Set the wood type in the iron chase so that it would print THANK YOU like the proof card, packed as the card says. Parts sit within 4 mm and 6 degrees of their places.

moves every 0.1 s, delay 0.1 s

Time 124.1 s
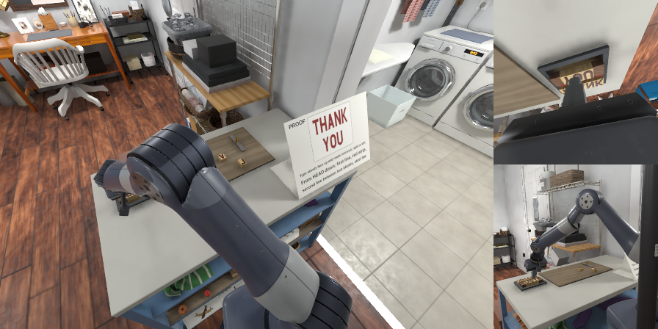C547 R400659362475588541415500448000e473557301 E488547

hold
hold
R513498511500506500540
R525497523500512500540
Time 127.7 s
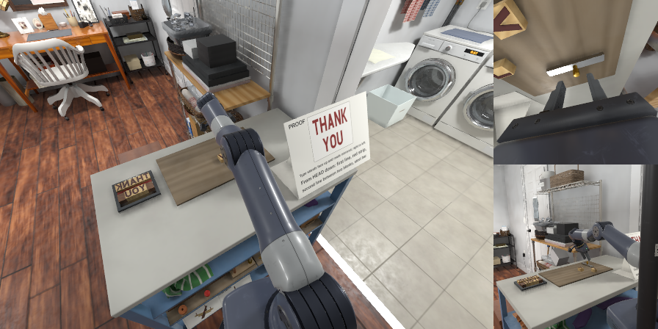C547 R490658439541587526448500585044e498592346 E488547

R501514502
R501513501
R501509500
hold
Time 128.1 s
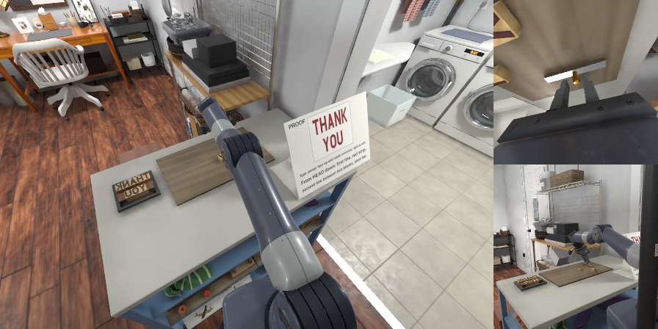C547 R490664440541587525448500585028e497597348 E488547

hold
R501499499
hold
R501499499500501500472
hold
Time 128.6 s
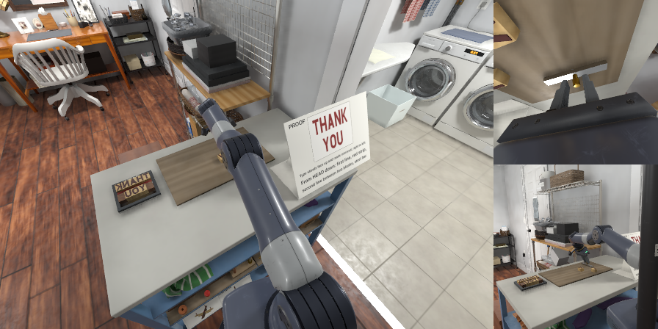C547 R491665440541587525448500586023e497597348 E488547

hold
hold
hold
hold
R501491499
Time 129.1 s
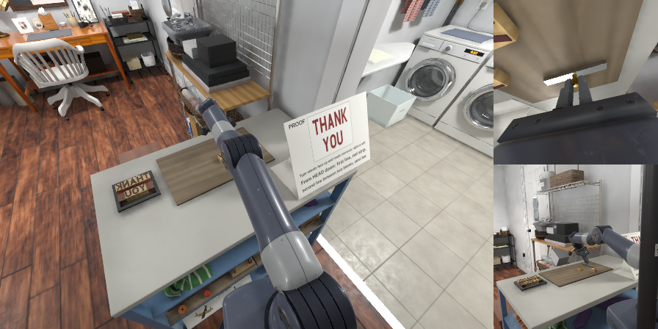C547 R490664440542587525449500586013e497597348 E488547

R500476499500499500500
R493464493500495500500
R480461481500489500500
R468470470501483500500
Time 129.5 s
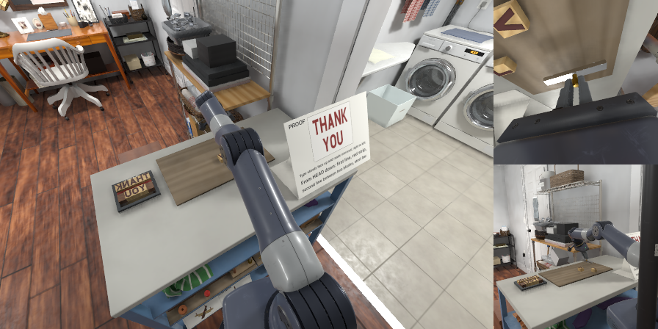C547 R486652436539587528441500581013e496585343 E488547

R458483462501479500500
R454495459500477500500
R453498458499476500500
R453498457499475500500
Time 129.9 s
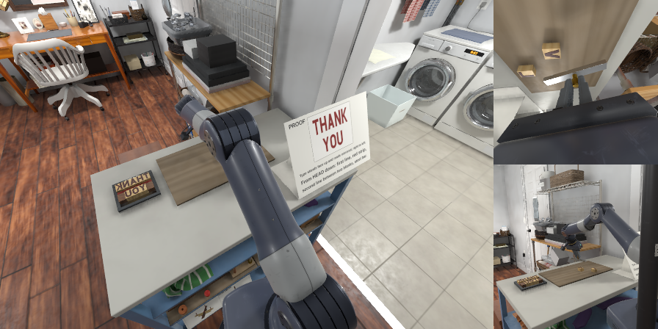C547 R467649420528587540418500557013e492566329 E488547

R452498456500475500500
R452499457500476500500
R452499457500476500500
R452498456500475500500
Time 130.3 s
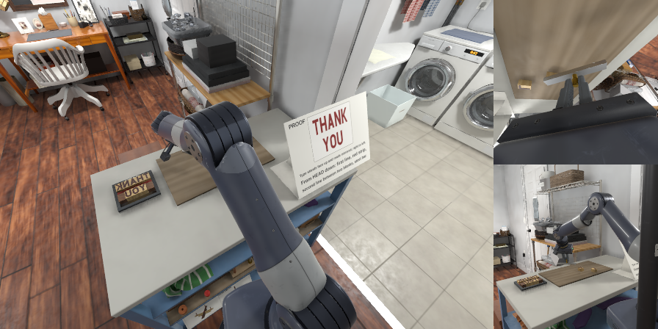C547 R445649402511587548403500523013e487557317 E488547

R452498455500475501500
R453498456500476501500
R452498455499475500500
R453498456500476500500
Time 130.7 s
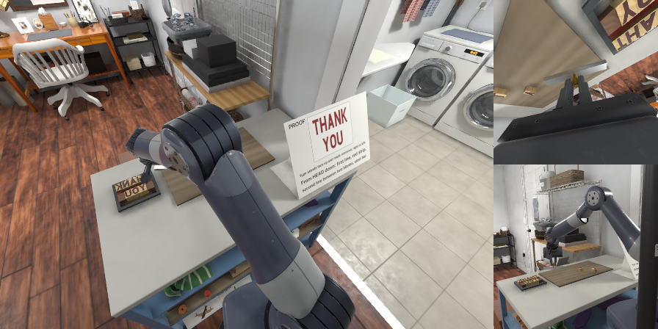C547 R423648383493587548401500485013e483553307 E488547

R453500456500476500500
R456506459500477500500
R463517465500481500500
R475525476500487501500
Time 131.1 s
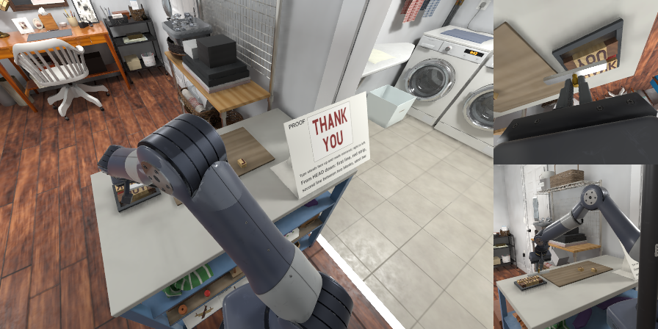C547 R404652365478587543412501453013e477554301 E488547

R487527487500493501500
R496520495500497500500
R500509499
hold
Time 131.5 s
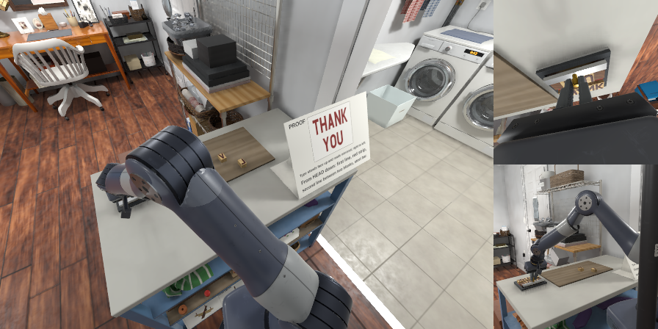C547 R400661362475587541415501447013e473558302 E488547

hold
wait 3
R502498500
hold
hold
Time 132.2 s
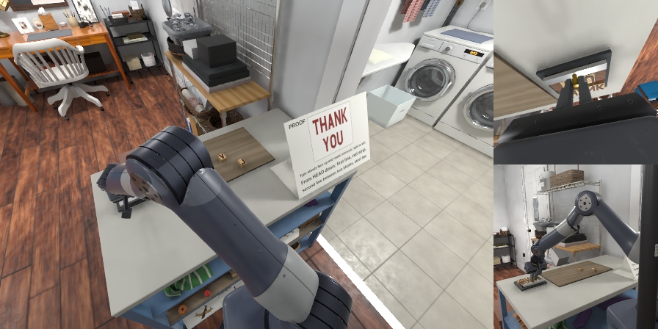C547 R400661362475587542415500447013e473558302 E488547

R501498500
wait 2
R500499500
R499499501
R499500502
R500501501
